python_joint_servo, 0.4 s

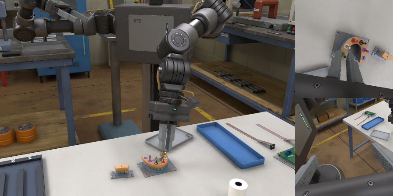R joints 75 63 -25 122 -66 51 -97, 378 -226 340, -8 90 -42, 99 13 10, 110. L joints 107 9 -139 56 -44 23 -172, 761 222 52, 35 -2 -94, 60 -76 23, 12. Torso joints 605. Camera 1465 377 480, -89 -26 -37, -28 96 0
right.servo_j([1.314, 1.102, -0.438, 2.135, -1.154, 0.888, -1.695])
right.gripper.move(0.110)
left.servo_j([1.871, 0.158, -2.418, 0.971, -0.774, 0.401, -3.005])
left.gripper.move(0.012)
torso.move(0.605)

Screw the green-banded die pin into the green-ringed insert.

right.servo_j([1.314, 1.101, -0.439, 2.134, -1.155, 0.888, -1.696])
left.servo_j([1.844, 0.168, -2.334, 0.934, -0.854, 0.369, -2.768])
